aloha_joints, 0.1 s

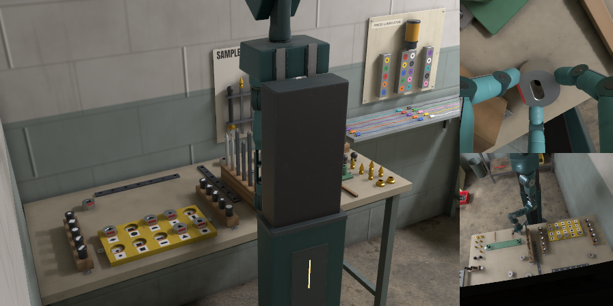R joints 51 -8 120 39 -99 115, 300 -158 37, 0 0 -100, -90 -43 0, 43, tips 0 -29 152, 27 15 152, -26 15 152. Torso joints 707. Base. Camera -1160 579 990, 86 -30 -42, -35 -94 -3
[0.884, -0.132, 2.101, 0.687, -1.724, 2.013, 0.29, 0.000, -0.029, 0.152, 0.027, 0.015, 0.152, -0.026, 0.015, 0.152, 0.707, 0.000, 0.000, 0.000]

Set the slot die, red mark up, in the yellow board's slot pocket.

[0.906, -0.086, 2.164, 0.753, -1.803, 2.066, 0.19, 0.000, -0.001, 0.140, -0.003, -0.002, 0.134, 0.007, -0.004, 0.133, 0.707, 0.000, 0.000, 0.000]
